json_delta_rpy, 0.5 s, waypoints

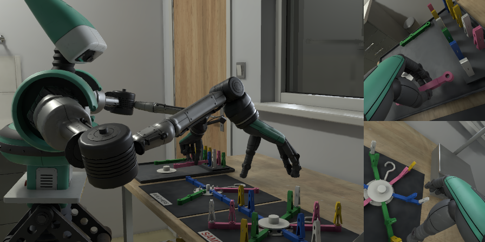R 524 -285 187, 0 0 -100, 100 0 0, 96, tips 15 -12 123, 21 106 124, 4 106 125, -13 107 122, -28 104 102. L 467 434 56, 2 -4 -100, 37 -93 5, 9, tips 14 -34 124, 25 -58 126, 6 -59 125, -10 -40 59, -21 -40 54. Base. Camera 187 -1243 441, 14 98 -13, 99 -14 -2

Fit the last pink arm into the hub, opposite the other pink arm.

{"right": {"position": {"x": -0.3, "y": -0.1, "z": 0.1}}, "left": {"position": {"x": -19.8, "y": -61.8, "z": 66.5}, "rotation": {"roll": 2.5, "pitch": 1.1, "yaw": -9.5}, "grip": 0.00, "thumb": {"thumb_x": 1.4, "thumb_y": -11.8, "thumb_z": -3.7}, "index": {"index_x": -1.5, "index_y": 6.8, "index_z": -2.4}, "middle": {"middle_x": 0.2, "middle_y": 4.8, "middle_z": -1.9}, "ring": {"ring_x": 0.0, "ring_y": -1.5, "ring_z": -2.6}, "little": {"little_x": 0.2, "little_y": -0.8, "little_z": -1.6}}, "base": {"forward": 0.1, "left": 0.0, "turn_left": 0.0}}
